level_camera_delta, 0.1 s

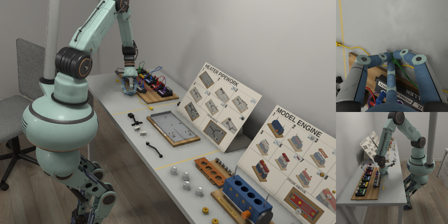R -144 790 1622, 10 90 -42, -22 43 87, 7, tips 0 -10 144, 12 4 146, -11 4 145. Base. Camera 807, 5 48 87, 100 -9 0

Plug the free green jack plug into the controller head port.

R500497500500500500493t500510495i480492488m519492489
